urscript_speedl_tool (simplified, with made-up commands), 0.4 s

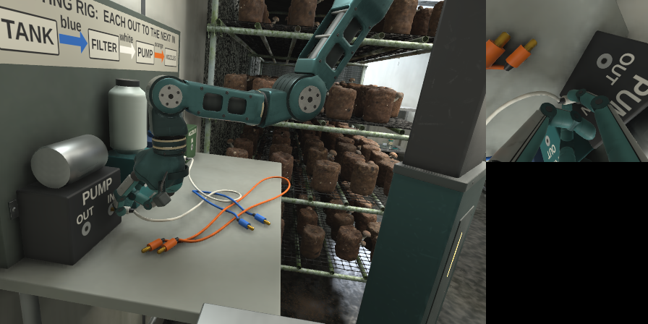R -202 277 538, -57 81 11, -80 -58 14, 22, tips 0 30 106, 9 5 153, -15 9 156. Base. Camera 333, 3 28 96, 100 -9 0

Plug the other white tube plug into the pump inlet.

speedl(in_tool([0.001, 0.006, 0.005, 0.00, 0.00, 0.00]), a=5)
rq_move(244)
set_thumb([0.000, 0.000, 0.000])
set_index([0.000, 0.000, 0.000])
set_middle([0.000, 0.000, 0.000])
set_base([0.000, 0.000, 0.000])
